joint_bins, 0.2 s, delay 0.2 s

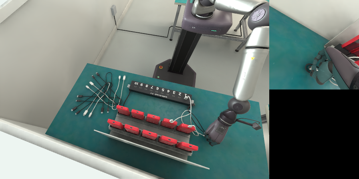R joints -29 77 -21 55 -27 19 72, 762 176 22, 9 -1 -100, 95 -31 9, 0, tips 17 38 107, 19 51 108, 7 44 64, -10 41 57, -21 41 52. Torso joints 747. Base. Camera 931 -154 754, -42 -18 -89, -29 95 -6

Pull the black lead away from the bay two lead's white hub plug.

121 121 128 136 127 128 126 1 128 128 128 128 128 128 128 128 128 127 130 127 128 128 128 128 128 128 128
